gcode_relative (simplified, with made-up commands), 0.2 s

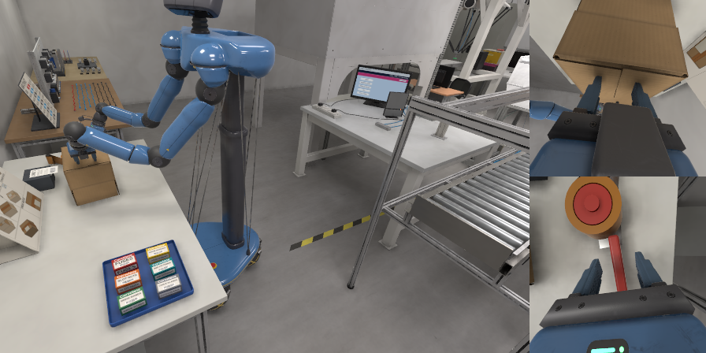R 540 -576 79, 46 7 -88, 17 -98 1, 60. L 563 -112 211, 0 -56 -83, 100 0 0, 56. Base. Camera 475 1246 870, -46 -71 -53, -86 51 6

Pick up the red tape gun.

T1 G91 G1 X10.6 Y3.0 Z-19.8
T2 G91 G1 X0.0 Y0.0 Z0.0 A0.0 B0.0 C0.0 S56.3
